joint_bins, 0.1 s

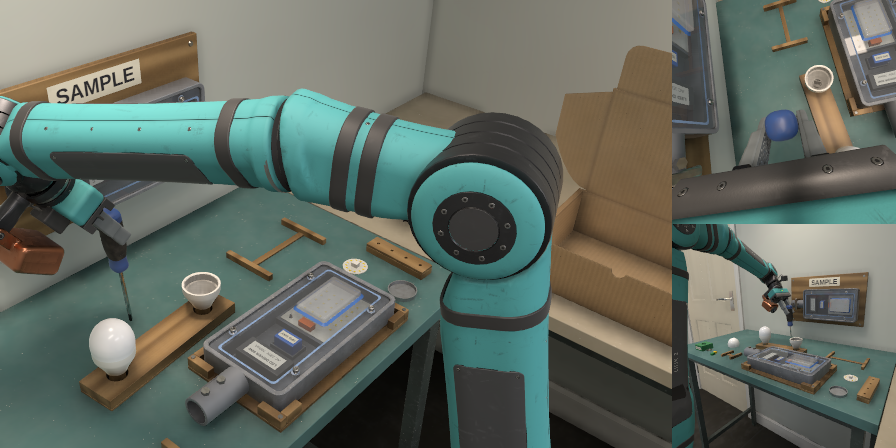R joints -40 6 96 -33 91 -68, 603 302 174, 21 -54 -82, -93 -36 0, 32. Camera -263 468 751, 71 -43 -55, -49 -87 5

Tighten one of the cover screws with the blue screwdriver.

132 126 128 140 123 123 71
